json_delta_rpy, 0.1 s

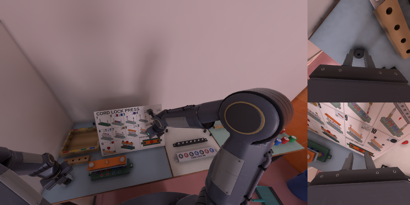R 444 -76 160, 33 19 -93, 50 -87 0, 32. L 328 417 16, 0 0 -100, 71 -71 0, 29. Base. Camera 56 -14 735, 76 -14 -64, -18 -98 0

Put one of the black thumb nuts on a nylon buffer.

{"left": {"position": {"x": 0.2, "y": -0.7, "z": 5.6}, "grip": 0.00}}
